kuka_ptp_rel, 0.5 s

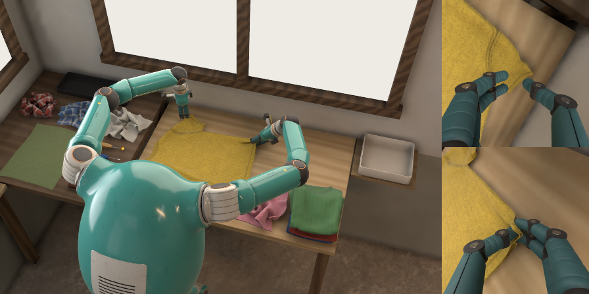R joints 73 52 -55 60 111 -62 53, 629 -197 786, 13 61 -78, 73 -59 -34, 0, tips 0 -4 141, 12 7 145, -12 5 145. L joints 100 38 -76 62 81 -78 -115, 654 117 856, 17 2 -99, 93 31 17, 21, tips 0 20 145, 12 -19 147, -12 -19 147. Torso joints 431. Base. Camera -790 -535 2407, 63 22 -75, 30 -95 -2

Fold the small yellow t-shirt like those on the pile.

R: PTP_REL {A1 -2.09, A2 4.46, A3 -1.25, A4 8.31, A5 0.56, A6 3.10, A7 3.14}
L: PTP_REL {A1 0.20, A2 0.29, A3 0.06, A4 0.50, A5 -0.03, A6 -0.14, A7 0.27}
SET_torso({t1 -0.9})
SET_base({forward 21.1, left 2.2, turn_left 0.05})
